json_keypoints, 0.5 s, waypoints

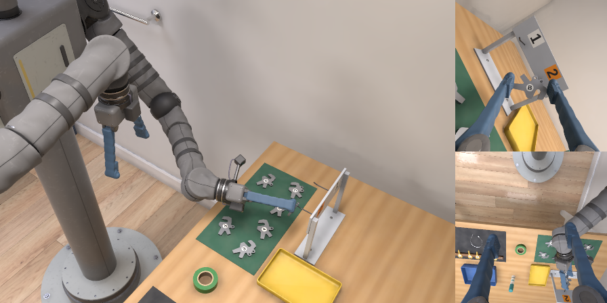R 399 -115 292, 0 0 -100, -7 100 0, 124. L 763 36 109, 99 14 -1, 9 -60 79, 64. Camera 879 -654 965, -28 66 -70, 92 40 1
{"right": {"points": [399.5, -115.2, 412.0, 404.4, -186.9, 291.9, 394.5, -43.2, 292.0]}, "left": {"points": [643.8, 18.9, 110.4, 766.5, 10.6, 142.2, 758.7, 60.6, 75.8]}}

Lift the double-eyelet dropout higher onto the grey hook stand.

{"left": {"points": [663.1, 15.1, 98.2, 783.3, 8.5, 136.2, 780.3, 54.3, 72.6]}}
